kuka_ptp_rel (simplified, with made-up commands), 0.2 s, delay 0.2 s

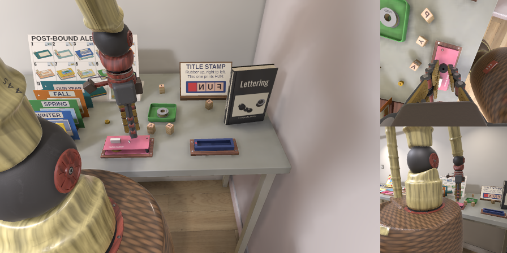R joints -13 -8 43 120 -1 25 66, 372 79 80, 1 -1 -100, -78 -62 0, 20. Torso joints 263. Base. Camera -81 -252 567, 71 23 -66, 32 -95 2

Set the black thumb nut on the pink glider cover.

PTP_REL {A1 -0.04, A2 -0.02, A3 0.00, A4 0.02, A5 -0.02, A6 -0.01, A7 0.06}
GRIP(11.3)
